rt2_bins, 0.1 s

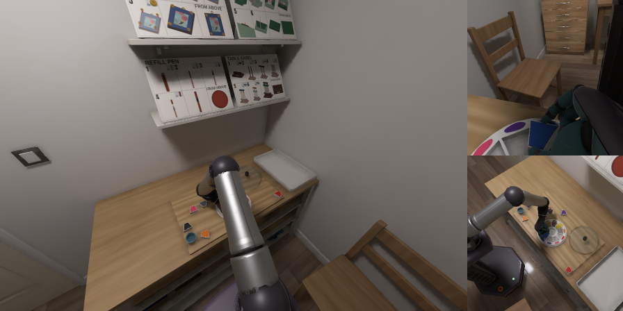R 474 -198 58, 2 -68 -73, -100 -3 0, 21, tips 15 21 124, 16 69 125, 6 45 62, -10 42 56, -22 42 51. Base. Camera 18 108 831, 69 -42 -59, -51 -86 0

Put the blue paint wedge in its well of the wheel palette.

0 128 128 127 128 128 128 241 128 128 128 128 128 128 128 128 128 128 128 128 128 128 128 128 128 128
